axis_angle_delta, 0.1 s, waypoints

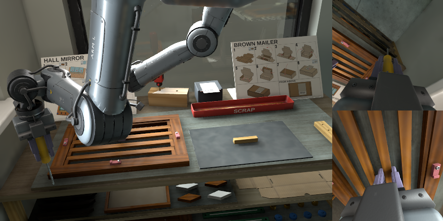R 454 -55 37, 0 0 -100, 65 -76 0, 23. L 402 290 188, 0 0 -100, 36 93 0, 27. Base. Camera -311 632 671, 54 -70 -47, -81 -59 -6

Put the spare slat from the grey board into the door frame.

right position: 0.0 0.0 -0.2; rotation: -0.52 -0.85 0.03 0.5; gripper: 0.1
left position: 0.1 0.0 0.0; gripper: 0.0
base: 0.0 0.0 0.0
